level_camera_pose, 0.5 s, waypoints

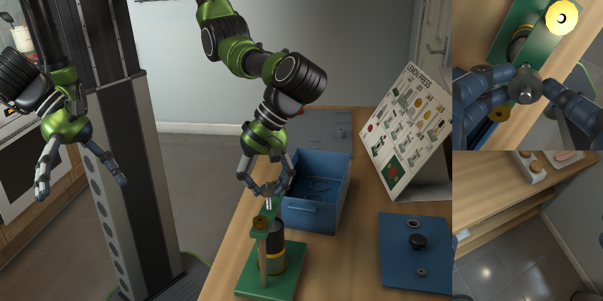R -287 374 620, 29 71 -64, -68 -32 -66, 126, tips 0 -75 146, 12 74 147, -12 74 147. L 39 475 712, 0 100 -1, -99 0 -10, 23, tips 0 20 144, 12 -19 146, -12 -20 146. Base. Camera 707, -4 47 88, 100 9 0
R428594405529571436432468434126t500500500i500500500m500500500 L510619428500600499401500490023t500500500i500500500m500500500 B500500500

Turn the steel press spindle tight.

L510619428500600499459499409028t500505501i500498500m500498500
